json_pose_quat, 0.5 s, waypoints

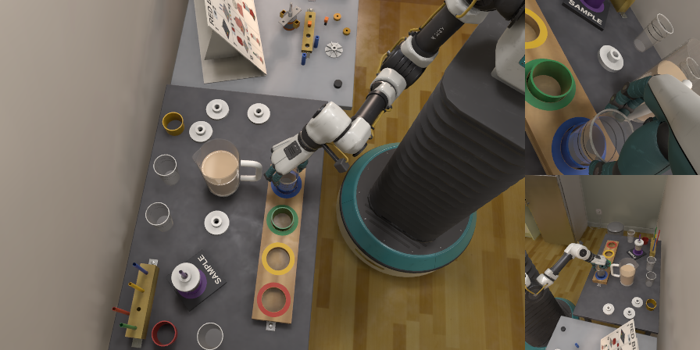R 442 -342 105, -1 -1 -100, 89 -46 -1, 53, tips 15 12 125, 24 80 125, 7 81 126, -10 42 59, -21 41 54. Base. Camera 838 -123 1275, -28 -22 -93, -61 80 0
{"arm": {"position": [0.442, -0.342, 0.105], "rotation": [0.002, 0.853, 0.521, -0.010], "gripper": 0.053, "thumb": [0.015, 0.012, 0.125], "index": [0.024, 0.080, 0.125], "middle": [0.007, 0.081, 0.126], "ring": [-0.010, 0.042, 0.059], "little": [-0.021, 0.041, 0.054]}, "base": [0.000, 0.000, 0.000]}

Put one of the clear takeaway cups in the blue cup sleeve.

{"arm": {"position": [0.442, -0.341, 0.103], "rotation": [0.001, 0.854, 0.521, -0.010], "gripper": 0.068, "thumb": [0.015, 0.004, 0.125], "index": [0.024, 0.088, 0.125], "middle": [0.007, 0.089, 0.126], "ring": [-0.010, 0.042, 0.061], "little": [-0.021, 0.040, 0.056]}, "base": [0.000, 0.000, 0.001]}
